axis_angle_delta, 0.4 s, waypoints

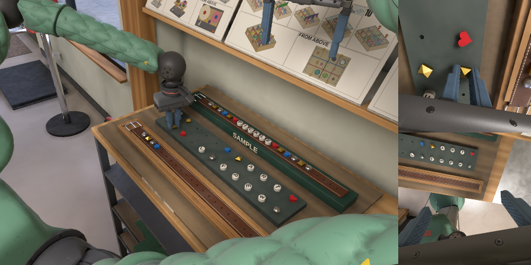R 509 -389 460, 0 0 -100, 0 -100 0, 110. L 685 -4 44, 0 0 -100, -82 57 0, 16. Camera -80 -501 683, 71 37 -59, 47 -88 1

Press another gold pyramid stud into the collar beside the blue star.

right position: 0.0 0.0 0.0; rotation: -0.76 -0.65 -0.04 0.1
left position: 0.0 0.0 1.0; rotation: -0.79 -0.61 0.10 0.1; gripper: 0.0
